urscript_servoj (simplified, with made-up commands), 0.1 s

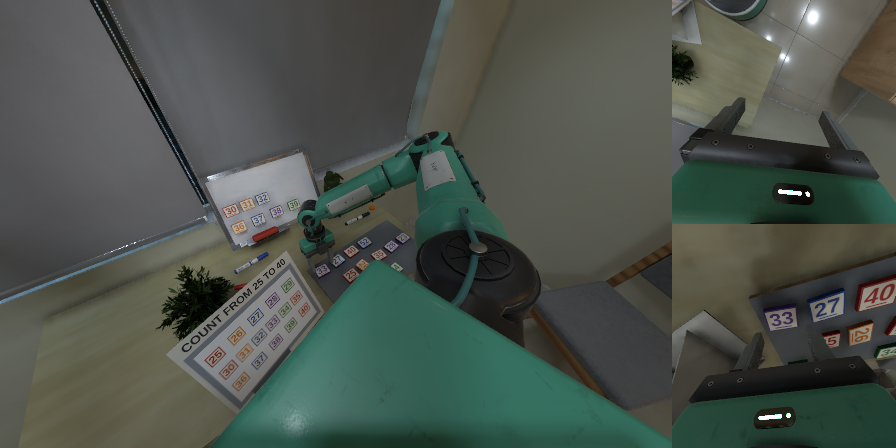R joints 78 66 -112 105 -91 68 55, 438 -385 815, -25 8 -97, -29 -96 0, 62. L joints 154 65 -134 93 114 -105 21, 504 497 1304, 0 0 -100, 0 100 0, 110. Torso joints 691. Base. Head -50 45. Camera 107 -62 1484, 45 -54 -71, -77 -64 0
right: servoj([1.3651, 1.1519, -1.9561, 1.8345, -1.5842, 1.1849, 0.9569])
right: rq_move(112)
left: servoj([2.6830, 1.1382, -2.3315, 1.6172, 1.9864, -1.8392, 0.3669])
left: rq_move(0)
set_torso([0.691])
set_base([0.000, 0.000, 0.0000])
set_head([-0.8759, 0.7898])

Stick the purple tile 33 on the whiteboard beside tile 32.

right: servoj([1.3548, 1.1433, -1.9572, 1.8225, -1.5872, 1.1750, 0.9547])
set_base([0.000, 0.000, 0.0004])
